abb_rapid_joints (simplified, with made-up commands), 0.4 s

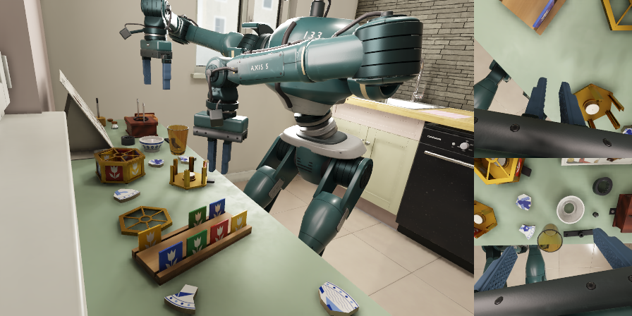R joints 126 74 -111 122 -74 97 -132, 354 -315 233, 0 0 -100, 0 -100 0, 110. L joints 93 24 -102 109 89 -79 115, 390 46 89, 0 0 -100, 51 -86 0, 20. Torso joints 264. Base. Camera 784 520 339, -65 -68 -34, -74 67 8
T_ROB_R: MoveAbsJ [126.0,73.7,-110.5,122.1,-74.3,96.8,-132.5], v10, fine, tool0;
T_ROB_R: g_MoveTo 110.0;
T_ROB_L: MoveAbsJ [92.6,24.2,-101.7,108.7,88.8,-79.0,115.0], v10, fine, tool0;
T_ROB_L: g_MoveTo 19.5;
Set_torso [263.5];
Set_base [0.0,0.0,0.0];

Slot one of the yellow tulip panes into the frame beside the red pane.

T_ROB_R: MoveAbsJ [126.3,73.6,-110.3,121.9,-73.9,97.3,-132.4], v10, fine, tool0;
T_ROB_L: MoveAbsJ [94.0,36.8,-103.4,109.4,89.5,-78.2,87.2], v300, fine, tool0;
Set_torso [259.6];
Set_base [-0.1,0.2,0.0];
